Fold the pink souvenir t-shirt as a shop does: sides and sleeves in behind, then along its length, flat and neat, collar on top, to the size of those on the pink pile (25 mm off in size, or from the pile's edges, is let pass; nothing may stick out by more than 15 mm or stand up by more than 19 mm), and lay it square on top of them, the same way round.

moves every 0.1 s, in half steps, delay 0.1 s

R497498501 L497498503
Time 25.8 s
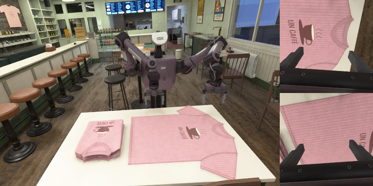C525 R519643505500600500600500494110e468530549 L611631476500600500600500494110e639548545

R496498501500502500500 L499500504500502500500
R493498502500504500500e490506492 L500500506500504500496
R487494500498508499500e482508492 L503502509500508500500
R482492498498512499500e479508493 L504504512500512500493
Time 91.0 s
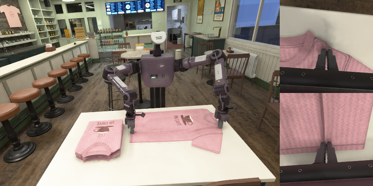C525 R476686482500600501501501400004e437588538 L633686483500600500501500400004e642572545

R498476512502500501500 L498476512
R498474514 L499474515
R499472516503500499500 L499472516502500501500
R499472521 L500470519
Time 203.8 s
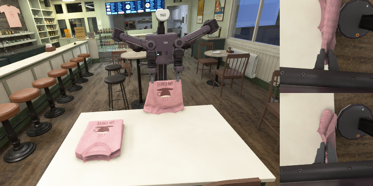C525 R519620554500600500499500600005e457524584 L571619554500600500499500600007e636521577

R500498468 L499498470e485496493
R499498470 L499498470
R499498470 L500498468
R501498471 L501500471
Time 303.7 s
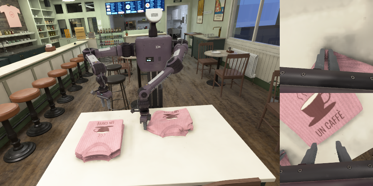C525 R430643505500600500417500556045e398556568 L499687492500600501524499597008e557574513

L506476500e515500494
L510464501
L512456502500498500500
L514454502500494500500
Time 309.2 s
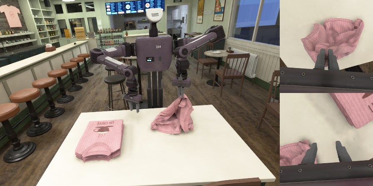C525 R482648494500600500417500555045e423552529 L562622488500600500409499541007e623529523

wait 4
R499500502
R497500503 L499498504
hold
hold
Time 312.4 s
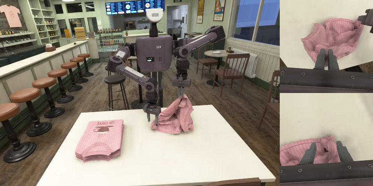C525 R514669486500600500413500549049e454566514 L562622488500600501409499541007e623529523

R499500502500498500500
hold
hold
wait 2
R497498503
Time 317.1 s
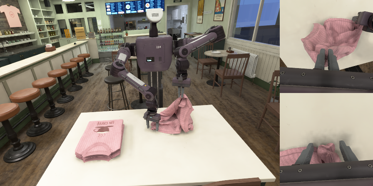C525 R513685487500600500412500548063e458574515 L562622488500600501409499541007e623529523

hold
R499498502498500499489
hold
hold
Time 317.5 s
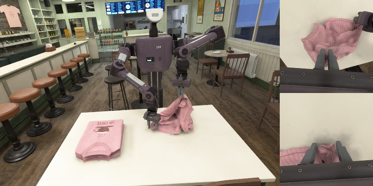C525 R513685487500600500412500548042e458574515 L562622488500600501409499541007e623529523

hold
R499498502500500500489
hold
hold
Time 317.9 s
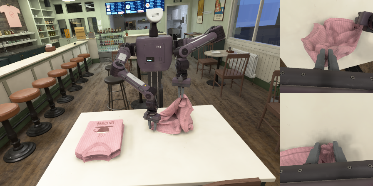C525 R513685487500600499412500548031e457574515 L562622488500600501409499541007e623529523

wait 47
R497500501500500500490
hold
R499498504
hold
hold
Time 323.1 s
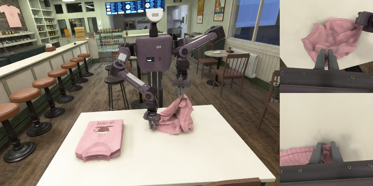C525 R513685487500600500412500548021e458574516 L562622488500600501409499541007e623529523

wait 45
R499498502500500500490
R499498502500500500490
R497498501500500500490
hold
R497500501500500500494
R499500502500500500494
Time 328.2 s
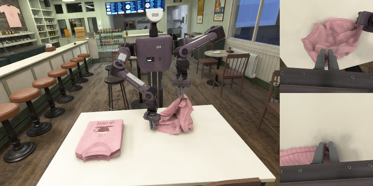C525 R513684487500600500412500548011e458574515 L562622488500600501409499541007e623529523

hold
R499498504
hold
hold
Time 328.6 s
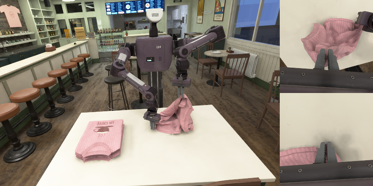C525 R513685487500600500412500548004e458574515 L562622488500600501409499541007e623529523

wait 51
R499492502500502500500
R497484503e499488497
R495474503500504500500e492480497
R494464504500508500500
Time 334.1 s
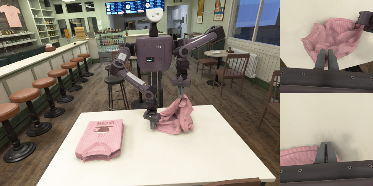C525 R512682487500600500413500549004e457573515 L562622488500600501409499541007e623529523

R492456506500508500500
R489454507501508498500
R489454507501510498500
R487456508500514500500
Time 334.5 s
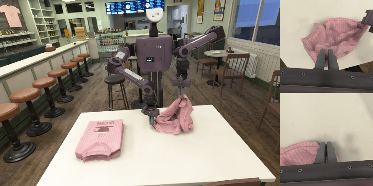C525 R511673487500600500416500555004e453568515 L562622488500600501409499541007e623529523

R485456508500516500500
R480458508500518500500
R478460510500520500500
R475460511500520500500
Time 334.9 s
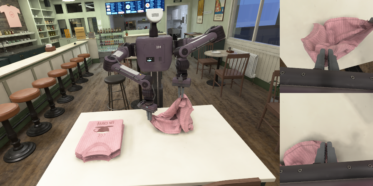C525 R507664489500600499424501565004e447564516 L562622488500600501409499541007e623529523

R477464511500518500500
R478472510502514501500
R483480507502510501500
R489486507500508500500
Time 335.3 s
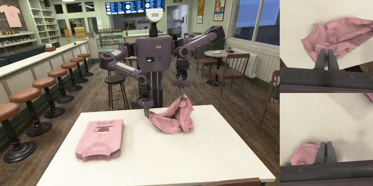C525 R503657490500600500433500574004e440561518 L562622488500600501409499541007e623529523

hold
R497498501
hold
hold
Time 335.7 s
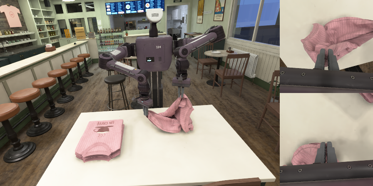C525 R502656491500600500435500576004e439560519 L562622488500600501409499541007e623529523

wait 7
R497496503 L499496502498498499500
R497492503500502500500 L501492503
R493488502498504499500 L501490503
R491484501498504499500 L501488503497498501500
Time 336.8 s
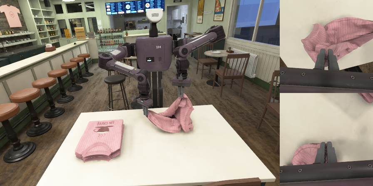C525 R501655491500600500435500576004e438560519 L562622488500600500408500540007e623529523

R489480501498504499500 L504486501496496501500
R487476502496506499500e491480503 L504482499
R485474501496508499500e488472504 L504480499496496499500
R483470501496508499500e487466506 L506478502496494501500e497494501
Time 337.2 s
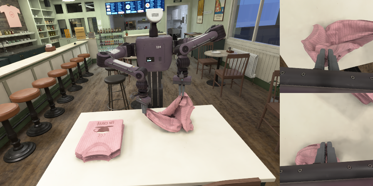C525 R499651491501600497438503579004e435557521 L563618487500600498408500538007e625528525

R480466502496508501500e484470510 L506474502496494501500e504480514
R479462501496510501500e481476513 L508470501494494500500e500470519
R477458501494512498500e478470516 L509468499494492500500e503476518
R475452500494512498500e479460518 L509466499494492500500e508484515
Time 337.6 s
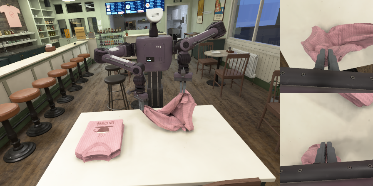C525 R495643490501600494444505583004e431551523 L565613487500600493406502534007e626524528

R473450499494512500500e477466520 L511462499494492500500
R473448498492514499500e478462522 L513460498494492500500
R472446497492516497500e481454525 L511460497491490501500e508482521
R471444499494514498500e482450528 L513462498491490501500e505474525
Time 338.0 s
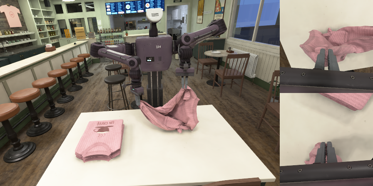C525 R489632490501599488453511588004e426542528 L567605486500599488404503527007e628520532

R473444499494514500500e484454529 L513460498492492499500e504478520
R473444498492514499500e485464527 L513458498492492499500e504486518
R474444496492514497500e486462531 L513460498491492501500e508490520
R474444496492512497500e485464533 L513460498491492501500e507484523
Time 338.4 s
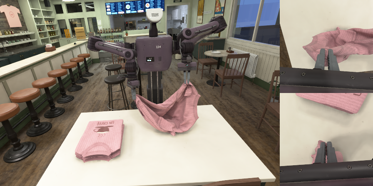C525 R483620489501598483463516591004e421532535 L570596485500598481402504521007e631516538

R474444496492510497500e481476532 L515460499491494501500e504478527
R474444496491510497500e480484534 L516460497491494501500e506484525
R475442494491510497500e484474537 L516460497491494501500e508492521
R475442494491510497500e488474536 L516462497491496501500
